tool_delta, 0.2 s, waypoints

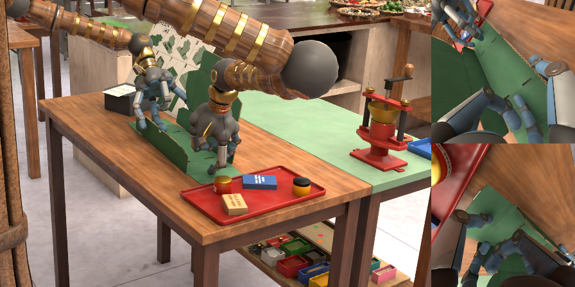R -3 689 1619, -17 93 31, -45 -36 82, 83, tips 0 -43 178, -26 0 113, 0 60 179, -60 0 179. L -119 667 1866, 38 67 -64, -87 2 -50, 150, tips 0 87 183, -26 0 114, -1 -83 182, -47 4 179. Base. Camera 724, 1 37 93, 100 -4 0

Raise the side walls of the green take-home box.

R496506508498502493517t500483505i500500501m500500500r499500500 L495515495505501496485t500497500i500500501m504503500r490503501 B500500500
